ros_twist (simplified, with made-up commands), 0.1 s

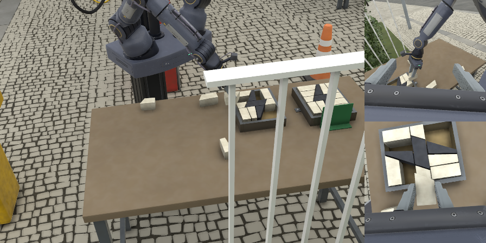R 561 -30 120, 27 39 -88, 83 -56 1, 37. L 318 143 433, 48 -83 -28, -88 -43 -22, 110. Base. Camera 1581 -965 1052, -66 44 -61, 60 80 -7

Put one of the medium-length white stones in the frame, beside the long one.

right_twist: {linear: {x: -0.022, y: 0.161, z: -0.009}, angular: {x: 0.00, y: -0.03, z: 0.18}}
right_gripper: {position: 0.027}
left_twist: {linear: {x: 0.000, y: 0.005, z: -0.001}, angular: {x: 0.00, y: 0.00, z: 0.00}}
left_gripper: {position: 0.110}
cmd_vel: {linear: {x: 0.000, y: 0.000}, angular: {z: 0.00}}
